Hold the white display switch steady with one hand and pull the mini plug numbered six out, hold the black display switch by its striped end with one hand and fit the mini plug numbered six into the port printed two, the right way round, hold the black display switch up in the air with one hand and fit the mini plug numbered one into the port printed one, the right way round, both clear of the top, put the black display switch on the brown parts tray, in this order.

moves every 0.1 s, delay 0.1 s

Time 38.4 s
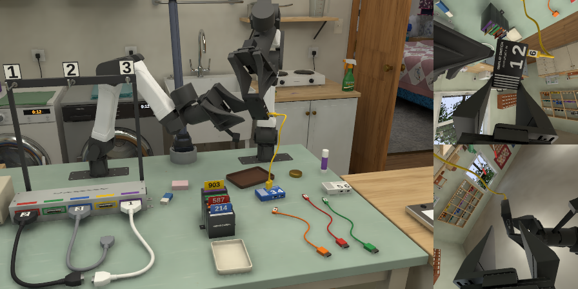C522 R516574512563457435544451575050 L521568501464567435580486441049

hold
hold
hold
hold
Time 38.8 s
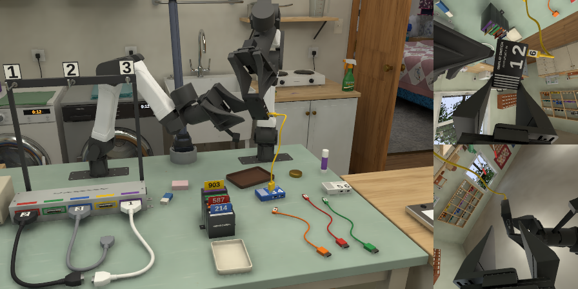C522 R516574512563457435544451575050 L521568501464567435580486441049

hold
hold
hold
hold
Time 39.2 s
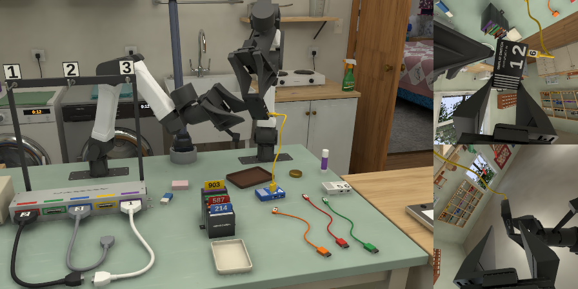C522 R516574512563457435544451575050 L521568501464567435580486441049

hold
hold
hold
hold
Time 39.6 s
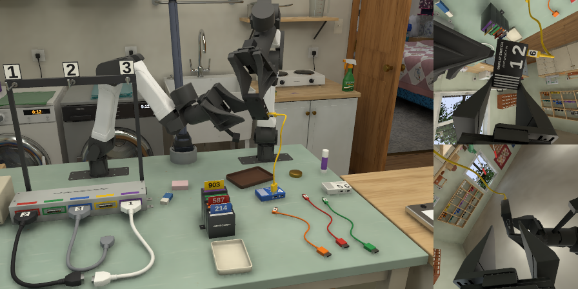C522 R516574512563457435544451575050 L521568501464567435580486441049

hold
hold
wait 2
R508500495
R513497492500499501500
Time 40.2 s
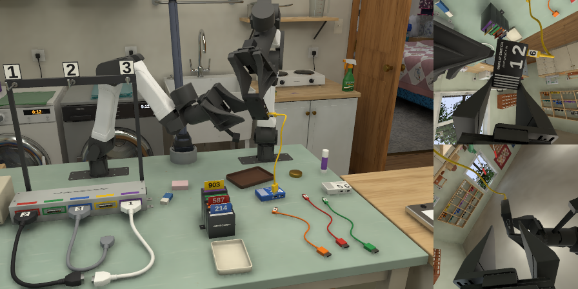C522 R516574512563457435544451575050 L521568501464567435580486441049

R514495491
R512495492501499500500
R511495493
R510496494
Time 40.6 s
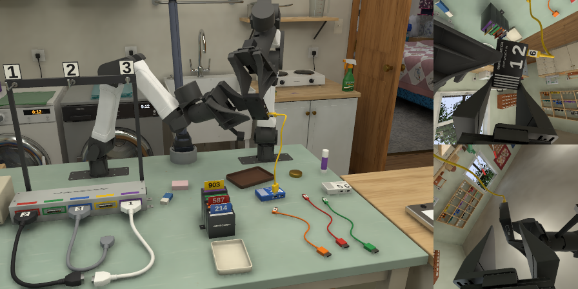C522 R520572510563457436544451576050 L521568501464567435580486441049

R507499496500499501500
R505501497
hold
R503502498500500500462
